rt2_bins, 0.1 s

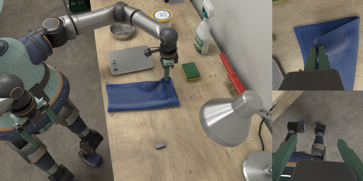R 315 -95 237, 0 0 -100, 0 -100 0, 80. L 474 415 87, -1 0 -100, 61 -80 0, 4. Camera 786 -198 889, -38 48 -79, 83 56 -6

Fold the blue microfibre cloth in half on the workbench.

0 128 128 128 128 128 128 0 125 135 123 129 128 135 254
